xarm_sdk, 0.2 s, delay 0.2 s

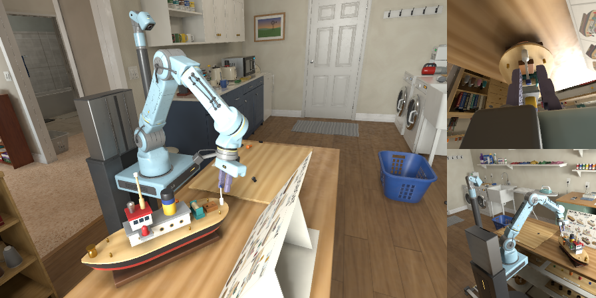R 535 -235 988, -12 -23 -97, 87 -50 1, 21. Base. Camera 840 -836 1390, -40 83 -39, 91 41 -6
arm.set_servo_cartesian([535.3, -234.7, 987.6, 179.2, 14.8, 59.7])
arm.set_gripper_position(253)
base.move(0.0, 0.0, 0.0)

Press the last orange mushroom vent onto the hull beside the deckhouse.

arm.set_servo_cartesian([525.5, -184.8, 1028.6, 179.3, 11.4, 60.9])
base.move(0.0, -0.1, 0.0)
